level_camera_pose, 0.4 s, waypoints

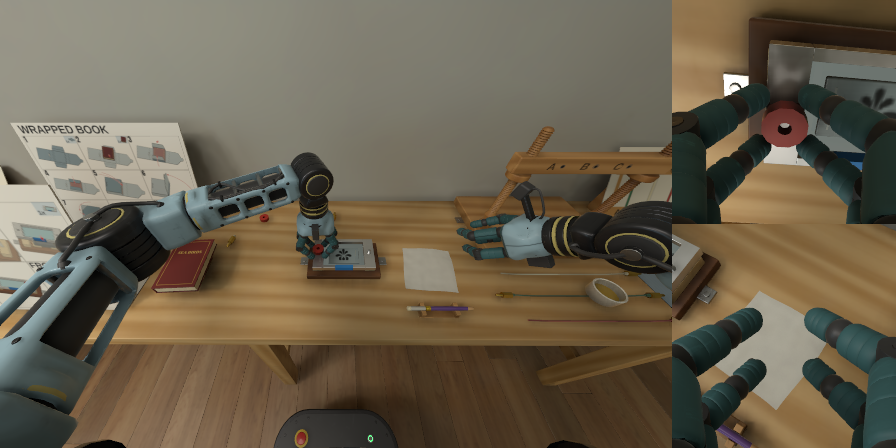R 287 356 308, -35 71 62, 87 -1 50, 24, tips 19 -20 131, 19 20 131, -19 20 131, -19 -20 131. L -47 459 354, 0 100 0, 100 0 8, 16, tips 18 16 131, 19 -16 131, -19 -16 131, -19 16 131. Base. Head 0 46. Camera 1337, 0 72 69, 100 0 0
R572589327465571562587499550024t500500500i500500500m500500500r500500500 L488615339500600500600500508016t500500500i500500500m500500500r500500500 B500500500 E500500

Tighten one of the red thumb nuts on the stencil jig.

Rr500499500 L488615338500600500600500508008t500495500i500506500m500505500r500495500
